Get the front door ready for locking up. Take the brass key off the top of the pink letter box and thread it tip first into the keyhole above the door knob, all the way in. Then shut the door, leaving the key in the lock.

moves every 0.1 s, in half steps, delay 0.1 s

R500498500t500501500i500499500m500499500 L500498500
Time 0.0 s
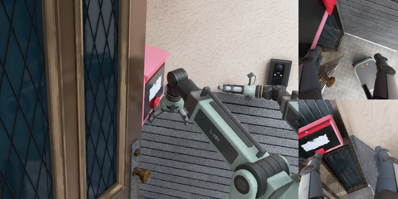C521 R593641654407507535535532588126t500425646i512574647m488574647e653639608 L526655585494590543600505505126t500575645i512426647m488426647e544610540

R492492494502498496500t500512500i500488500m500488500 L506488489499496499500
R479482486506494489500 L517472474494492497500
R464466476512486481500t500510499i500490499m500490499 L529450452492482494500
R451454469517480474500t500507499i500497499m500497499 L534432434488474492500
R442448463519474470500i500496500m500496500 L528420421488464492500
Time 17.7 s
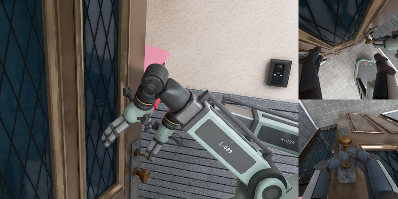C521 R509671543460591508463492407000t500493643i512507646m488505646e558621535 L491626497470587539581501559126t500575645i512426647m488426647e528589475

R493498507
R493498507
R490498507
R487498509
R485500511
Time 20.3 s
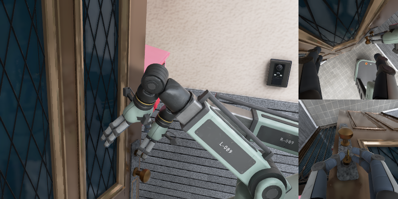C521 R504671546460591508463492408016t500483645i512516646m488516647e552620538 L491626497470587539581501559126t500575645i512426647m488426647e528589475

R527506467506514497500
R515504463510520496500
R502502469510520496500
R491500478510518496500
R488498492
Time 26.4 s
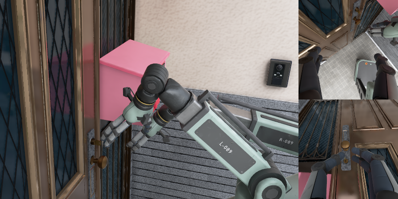C521 R493665553438577516475500403016t500483645i512516646m488516647e555623539 L491626497470587539581501559126t500575645i512426647m488426647e528589475

hold
hold
hold
hold
hold
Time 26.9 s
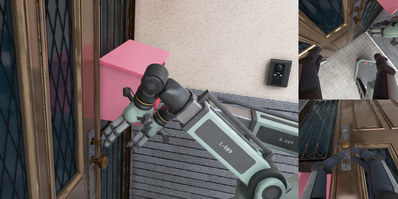C521 R493665553438577516475500403016t500483645i512516646m488516647e555623539 L491626497470587539581501559126t500575645i512426647m488426647e528589475

done
